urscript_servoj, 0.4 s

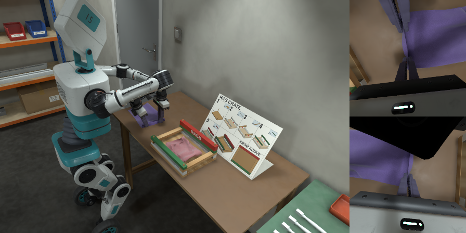R joints 113 20 -129 133 -117 61 -57, 366 -94 17, 35 2 -94, -6 -100 -4, 6. L joints 82 -11 -90 59 82 -88 -114, 471 -102 14, 0 3 -100, 6 100 3, 7. Torso joints 305. Base. Camera -269 -1211 941, 51 66 -56, 81 -59 4
servoj([1.9710, 0.3575, -2.2439, 2.3269, -2.0354, 1.0612, -0.9954]) # right
rq_move(243) # right
servoj([1.4294, -0.1849, -1.5760, 1.0249, 1.4304, -1.5445, -1.9886]) # left
rq_move(241) # left
set_torso([0.305])
set_base([0.000, 0.000, 0.0000])

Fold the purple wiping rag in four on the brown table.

servoj([1.9679, 0.3543, -2.2448, 2.3217, -2.0310, 1.0582, -0.9995]) # right
rq_move(255) # right
servoj([1.4268, -0.1836, -1.5775, 1.0219, 1.4301, -1.5442, -1.9917]) # left
rq_move(243) # left
set_base([0.000, 0.000, 0.0001])
